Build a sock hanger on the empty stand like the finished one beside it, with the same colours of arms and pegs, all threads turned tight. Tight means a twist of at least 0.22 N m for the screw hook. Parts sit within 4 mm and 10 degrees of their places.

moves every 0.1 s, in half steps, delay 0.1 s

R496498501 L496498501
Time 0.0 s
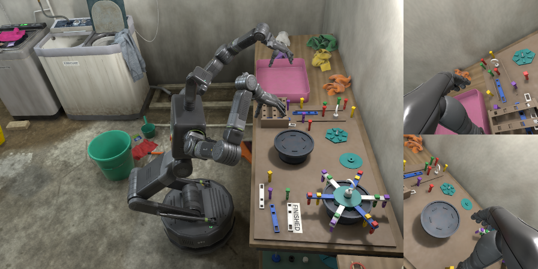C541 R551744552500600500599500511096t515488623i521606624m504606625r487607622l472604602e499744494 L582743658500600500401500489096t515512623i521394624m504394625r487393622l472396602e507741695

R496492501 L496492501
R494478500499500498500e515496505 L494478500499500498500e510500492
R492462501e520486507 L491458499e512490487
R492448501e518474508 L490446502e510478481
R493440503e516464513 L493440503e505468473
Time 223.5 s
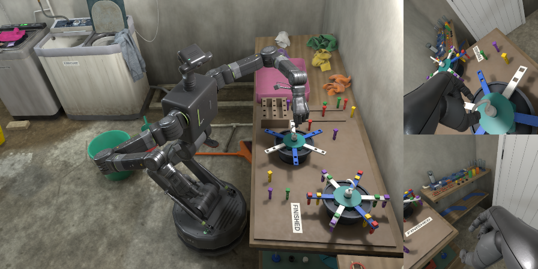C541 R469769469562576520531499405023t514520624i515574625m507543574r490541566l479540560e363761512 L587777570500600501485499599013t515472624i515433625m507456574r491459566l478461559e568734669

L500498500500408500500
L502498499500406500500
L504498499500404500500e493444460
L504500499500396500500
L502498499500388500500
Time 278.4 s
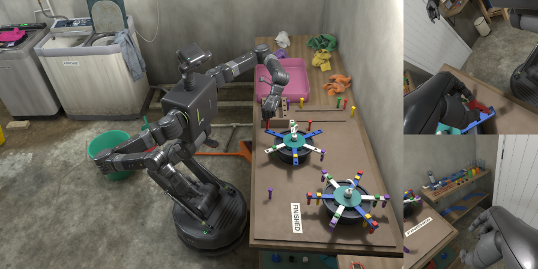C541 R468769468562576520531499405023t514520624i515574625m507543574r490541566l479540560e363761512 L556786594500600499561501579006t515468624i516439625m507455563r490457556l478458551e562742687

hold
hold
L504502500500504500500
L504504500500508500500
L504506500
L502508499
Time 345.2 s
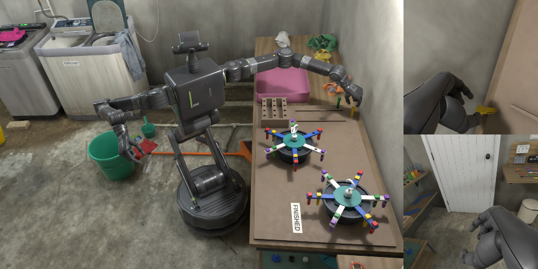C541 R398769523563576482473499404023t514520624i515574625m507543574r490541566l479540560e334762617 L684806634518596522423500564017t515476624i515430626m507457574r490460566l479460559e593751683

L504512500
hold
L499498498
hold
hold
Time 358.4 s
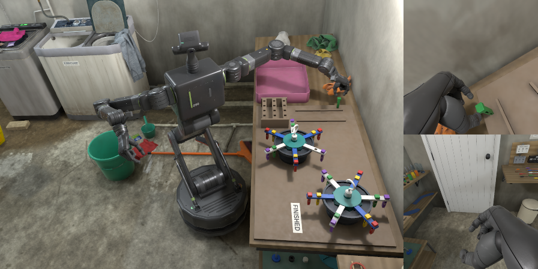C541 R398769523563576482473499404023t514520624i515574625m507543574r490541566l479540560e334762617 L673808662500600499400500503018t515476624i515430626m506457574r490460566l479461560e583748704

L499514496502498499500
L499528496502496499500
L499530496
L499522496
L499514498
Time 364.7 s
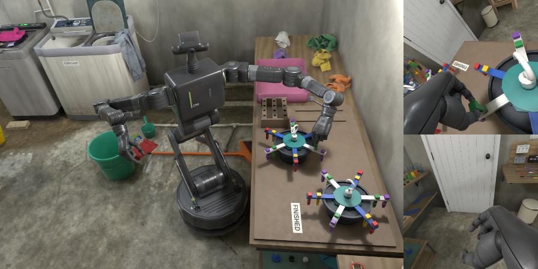C541 R398769523563576482473499404023t514520624i515574625m507543574r490541566l479540560e334762617 L610794551501600500562499578007t515470624i516441625m506455563r490457556l478458551e594752636

L502542499
L500528500
L500514500t502487497i502511497m500500499
L500506500
hold
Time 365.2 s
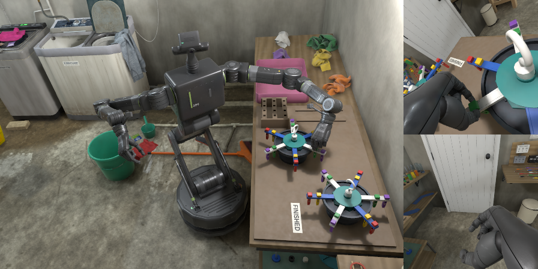C541 R398769523563576482473499404023t514520624i515574625m507543574r490541566l479540560e334762617 L610803551501600500562499578006t515469624i516440626m506455563r490457556l478458551e594756636

hold
hold
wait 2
L501498502
hold
hold
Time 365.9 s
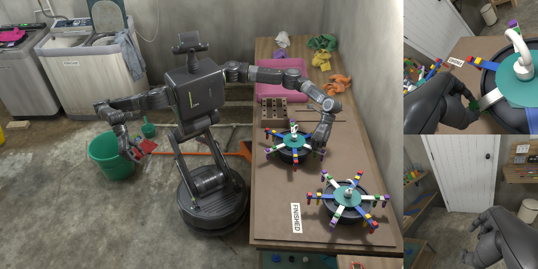C541 R398769523563576482473499404023t514520624i515574625m507543574r490541566l479540560e334762617 L610803551501600500562499578006t516469624i516440626m506455562r490457556l478458551e594756637

hold
L500500500500498500500
L503500501
L503500503500496500500
L503498503500496500500
L503498503
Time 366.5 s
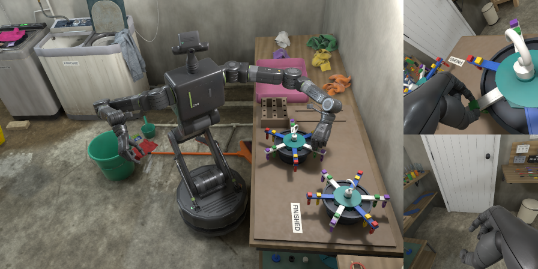C541 R398769523563576482473499404023t514520624i515574625m507543574r490541566l479540560e334762617 L610803551501600500560500580006t516468624i516439626m506455562r490457556l478458551e594756638

hold
hold
L500500500500502500500
hold
hold
hold
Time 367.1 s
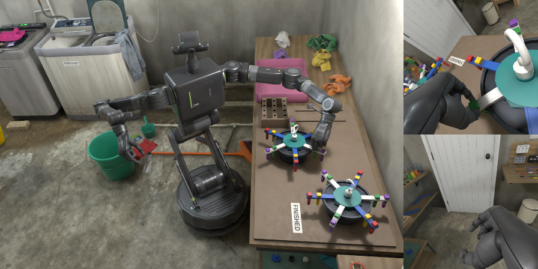C541 R398769523563576482473499404023t514520624i515574625m507543574r490541566l479540560e334762617 L610803551501600499561500579006t516468624i516439626m506455562r490457556l478458551e594756638

L500498500t501495498i501507498
Lt501500500i500501500
Lt500501500i500499500
Lt500501500i500498500
Lt500502500i500498500
Lt500503500i500497500
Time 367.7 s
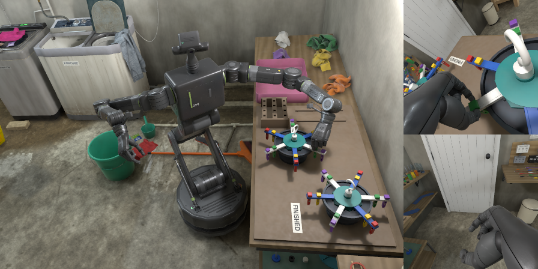C541 R398769523563576482473499404023t514520624i515574625m507543574r490541566l479540560e334762617 L610803552501600500561500579009t516470625i516437627m506455562r490457556l478458551e594756638

Lt499508500i499492499m500501504r500502504l500501501
Lt499512500i499488499r500501504l501502505
Lt499511500i499489499m500502508r500502507l500501504
Lt500506500m500501507l500501503
Lm500500506r500500503l500500502
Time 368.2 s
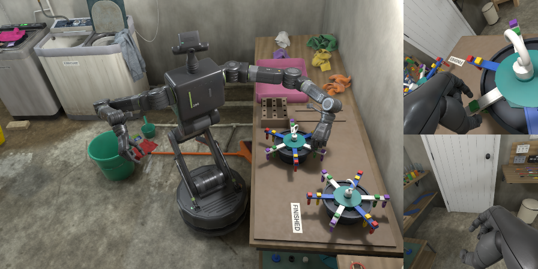C541 R398769523563576482473499404023t514520624i515574625m507543574r490541566l479540560e334762617 L610803552501600500561500579025t515481625i515426626m506457567r490459560l479460555e594756638

Lm500499504r500500502
Lr500500502l500500502
hold
Lr500500502l500500502
L500496500
L500480500
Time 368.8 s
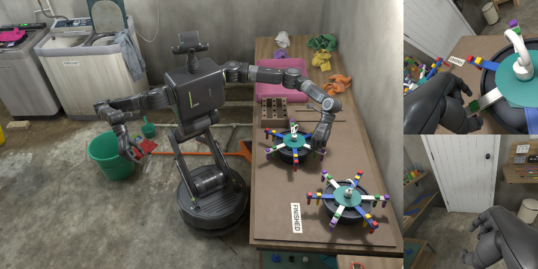C541 R398769523563576482473499404023t514520624i515574625m507543574r490541566l479540560e334762617 L610803552501600500561500579029t515483625i515423625m506456574r490459566l478460558e594756638

L502454499
L508436521
L518438559l501501501
L529448594
L533456610501500502500
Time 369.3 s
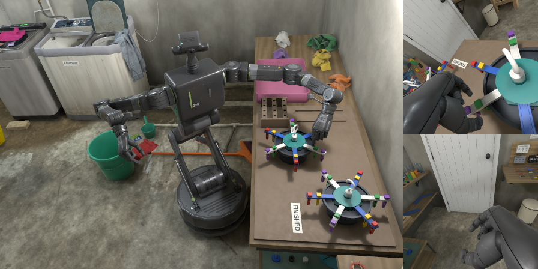C541 R398769522563576482473499404023t514520624i515574625m507543574r490541566l479540560e334762617 L613791561502600500561499579029t515483625i515423625m506456574r490459566l479461560e596751647

L533460610e507480587
L533462610
L532462608
L532460608
L532460608
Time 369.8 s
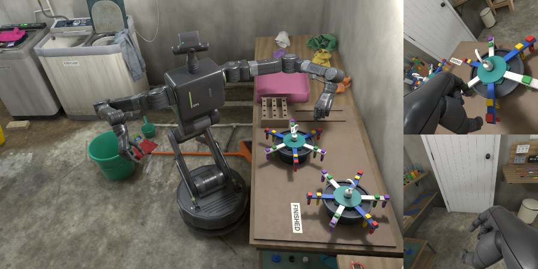C541 R398769523563576482473499404023t514520624i515574625m507543574r490541566l479540560e334762617 L620782587501600499561500579029t515483625i515423625m506456574r490459566l479461560e597748664

L531460606501500502500
L532462601
L529464594
L524472576503500501500
L517480551
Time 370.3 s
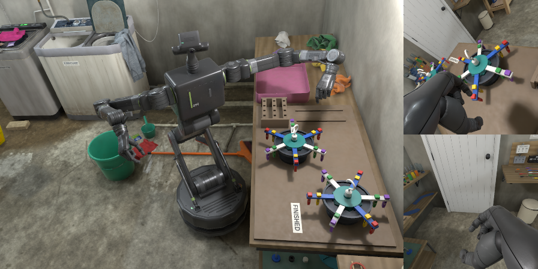C541 R398769523563576482473499404023t514520624i515574625m507543574r490541566l479540560e334762617 L628772614500600499561501580029t515483625i515423625m506456574r490459566l479461560e594747681

L511488528
L506494515
L502496506
hold
hold
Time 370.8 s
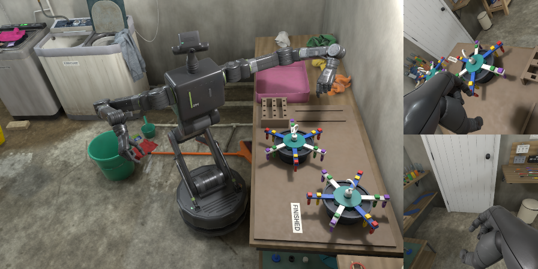C541 R398769523563576482473499404023t514520624i515574625m507543574r490541566l479540560e334762617 L630770619500600500561500579029t515483625i515423625m506456574r490459566l479461560e593747682

hold
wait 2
L499500496
L498500494
hold
hold
